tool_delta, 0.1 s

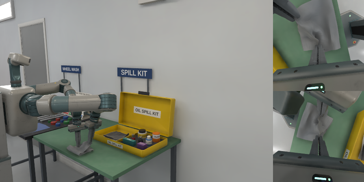R -352 624 1579, -25 96 10, 56 6 83, 4. L -455 680 1646, 2 100 -3, -82 0 -58, 2. Base. Camera 697, 0 16 99, 100 1 0

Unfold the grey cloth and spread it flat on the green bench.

R500500500500500500496 L499493505499500500522 B500500500
